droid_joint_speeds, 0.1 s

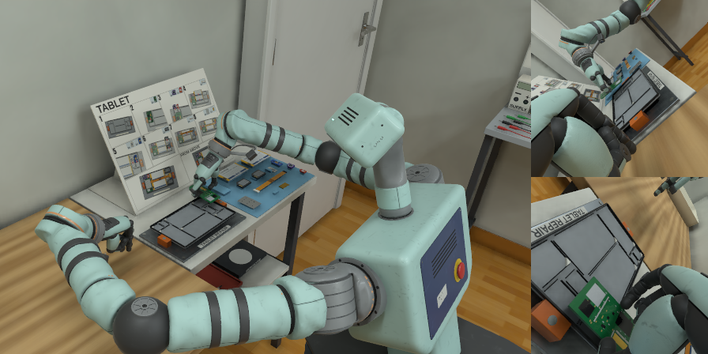R joints 91 39 -42 74 115 -92 -16, 658 -43 34, 13 -2 -99, 5 100 -1, 22, tips 14 15 91, 14 62 92, 5 37 53. L joints 84 81 -57 79 -59 85 80, 602 269 69, 3 -33 -94, -8 94 -33, 0, tips 18 -37 67, 15 -39 104, 5 -37 62. Torso joints 82. Base. Camera -104 866 814, 46 -73 -52, -81 -58 10

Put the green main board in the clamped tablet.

[0.16, -0.37, -0.16, 0.06, -0.27, 0.16, 0.31, 0.91, 0.000, 0.000, 0.000, 0.000, 0.000, 0.000, 0.000, 0.000, 0.000, 0.00, 0.00, 0.00, 0.00, 0.00, 0.00, 0.00, 1.00, 0.000, 0.000, 0.000, 0.000, 0.000, 0.000, 0.000, 0.000, 0.000, 0.000, 0.000, 0.000, 0.00]
